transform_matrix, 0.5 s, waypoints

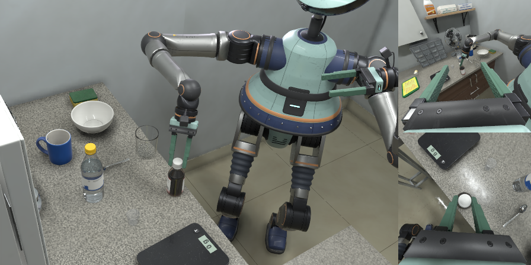R 478 -334 132, 45 2 -89, 3 -100 -1, 31. L 314 54 409, 23 -95 -22, -97 -22 -7, 80. Camera 1458 -169 1135, -75 -9 -66, -20 97 10
right matrix: 0.892 0.026 0.452 0.478 0.021 -1.000 0.017 -0.334 0.452 -0.006 -0.892 0.132; gripper: 0.031
left matrix: -0.022 -0.972 0.234 0.314 -0.228 -0.223 -0.948 0.054 0.973 -0.074 -0.217 0.409; gripper: 0.080

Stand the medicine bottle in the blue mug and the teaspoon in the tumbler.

right matrix: 0.892 -0.034 0.451 0.475 -0.032 -0.999 -0.012 -0.375 0.452 -0.004 -0.892 0.177; gripper: 0.000
left matrix: -0.022 -0.972 0.234 0.314 -0.228 -0.223 -0.948 0.055 0.973 -0.074 -0.216 0.409
